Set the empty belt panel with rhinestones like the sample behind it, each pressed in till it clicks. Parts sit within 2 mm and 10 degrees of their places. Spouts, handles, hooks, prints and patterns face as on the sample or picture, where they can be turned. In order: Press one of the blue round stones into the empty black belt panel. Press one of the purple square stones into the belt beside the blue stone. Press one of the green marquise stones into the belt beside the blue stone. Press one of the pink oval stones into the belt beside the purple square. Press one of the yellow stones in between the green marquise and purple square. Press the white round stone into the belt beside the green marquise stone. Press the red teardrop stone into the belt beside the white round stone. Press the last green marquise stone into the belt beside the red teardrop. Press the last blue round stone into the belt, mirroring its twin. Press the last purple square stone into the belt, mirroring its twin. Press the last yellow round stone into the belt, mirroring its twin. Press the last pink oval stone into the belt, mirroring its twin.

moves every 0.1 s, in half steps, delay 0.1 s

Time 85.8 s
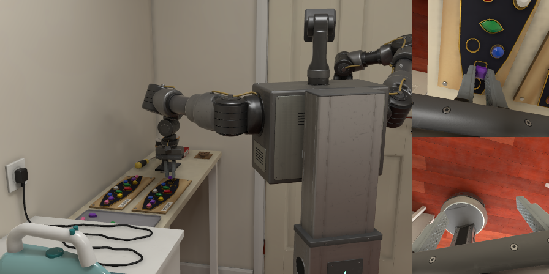C515 R634619720500600500598500519110e682533685 L457663714500600500403500522017e453570657

hold
hold
L500512500500502500500
L501522502
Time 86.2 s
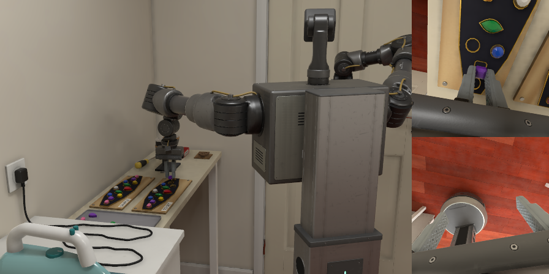C515 R634619720500600500598500519110e682533685 L457663713500600500403500523017e453571657

L501522502500502500500
L501516502
L500516500
L500518500
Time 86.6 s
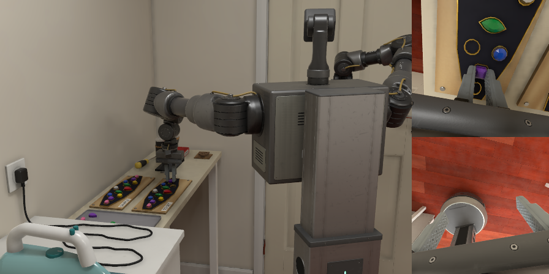C515 R634619720500600500598500519110e682533685 L457667714500600500403500524017e454573657

L499522498
L499532498
L500532497
L500530497
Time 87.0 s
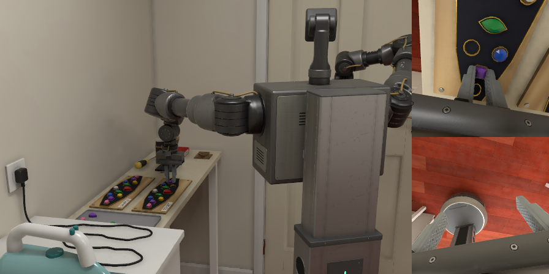C515 R635619719500600500598500519110e682533685 L457668714499600501403499524017e455575658

L500514497
L500498497
L500496497
L500494497
